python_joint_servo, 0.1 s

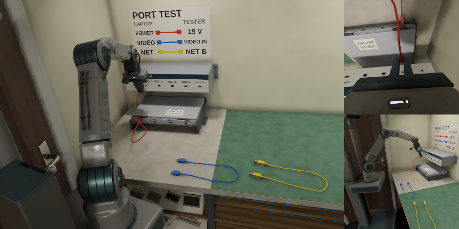R joints -34 34 -14 79 6 46 7, 663 264 213, 35 9 -93, -23 97 1, 11. Torso joints 535. Camera -371 -529 781, 74 45 -49, 47 -88 -9
arm.servo_j([-0.596, 0.594, -0.250, 1.387, 0.111, 0.809, 0.126])
arm.gripper.move(0.011)
torso.move(0.535)

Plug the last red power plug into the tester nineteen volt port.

arm.servo_j([-0.576, 0.642, -0.240, 1.300, 0.119, 0.845, 0.114])
arm.gripper.move(0.000)
